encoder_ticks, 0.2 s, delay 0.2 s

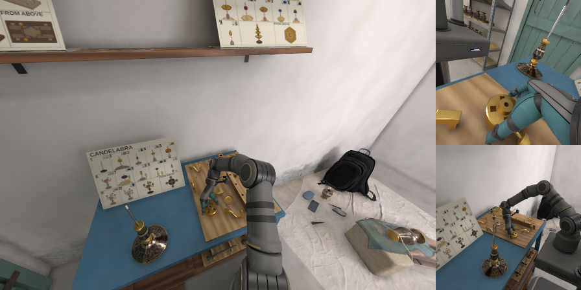R joints 29 54 31 84 4 80 -100, 409 21 31, -41 -11 -91, -26 97 0, 53, tips 12 -6 105, 13 83 106, 5 37 62. Torso joints 460. Base. Camera 22 127 708, 76 -29 -59, -36 -93 0
2378,2662,2400,3009,2093,2957,906,53,12,-6,105,13,83,106,5,37,62,460,0,0,2048

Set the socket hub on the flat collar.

2378,2664,2399,3011,2092,2951,904,49,12,-3,105,13,81,106,5,36,62,460,0,0,2048
